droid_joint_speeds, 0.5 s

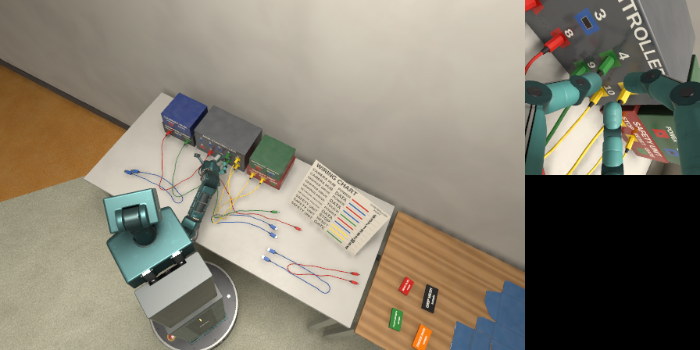R joints 62 16 105 33 -84 51, 392 -461 955, 39 -77 -50, -66 -61 43, 25, tips 0 -20 152, 18 10 152, -18 10 152. Torso joints 680. Base. Camera -364 -35 2449, 34 -33 -88, -58 -81 8

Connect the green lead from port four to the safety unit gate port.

[0.09, 0.01, 0.12, -0.07, -0.03, 0.19, 0.83, 0.000, 0.000, 0.000, 0.000, 0.000, 0.000, 0.000, 0.000, 0.000, 0.000, 0.000, 0.000, 0.000]
